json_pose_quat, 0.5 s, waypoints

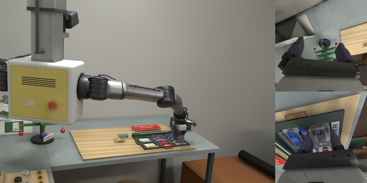R 522 -638 803, 1 -2 -100, -87 -50 0, 51. L 585 271 1085, 0 0 -100, 0 -100 0, 94. Base. Camera -1318 -595 1493, 97 12 -22, 14 -99 7
{"right": {"position": [0.522, -0.638, 0.803], "rotation": [0.005, 0.866, -0.499, 0.010], "gripper": 0.051}, "left": {"position": [0.585, 0.271, 1.085], "rotation": [0.000, 1.000, 0.000, 0.000], "gripper": 0.094}, "base": [0.000, 0.000, 0.000]}

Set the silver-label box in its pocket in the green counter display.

{"right": {"position": [0.520, -0.639, 0.799], "rotation": [0.002, 0.866, -0.500, 0.002], "gripper": 0.048}, "left": {"position": [0.585, 0.272, 1.085]}}
